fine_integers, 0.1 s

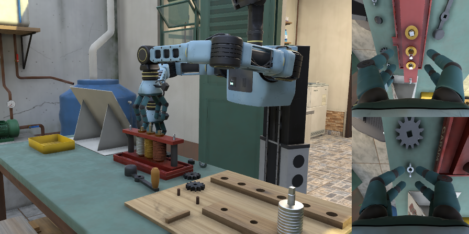R 448 -132 54, 0 0 -100, 91 42 0, 20, tips 19 -18 131, 19 18 131, -19 18 131, -19 -18 131. L 503 51 185, -1 0 -100, 90 43 -1, 64, tips 19 40 131, 19 -40 131, -19 -40 131, -19 40 131. Base. Camera 781 1183 363, -31 -94 -15, -95 31 0
44767,-13243,5406,-16898,-26473,-20,1959,1865,-1788,13054,1857,1791,13065,-1857,1787,13071,-1857,-1795,13091,50338,5142,18457,-16713,-26465,86,6358,1874,4000,13115,1857,-3978,13093,-1857,-3981,13090,-1857,3982,13091,0,0,0

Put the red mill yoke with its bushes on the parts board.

44719,-13189,5436,-16900,-26476,-16,1952,1866,-1824,13050,1857,1759,13058,-1857,1875,13074,-1857,-1842,13091,50603,5180,15644,-16767,-26568,15,6413,1873,3962,13114,1857,-4031,13076,-1857,-4018,13091,-1857,3991,13074,-5,1,0
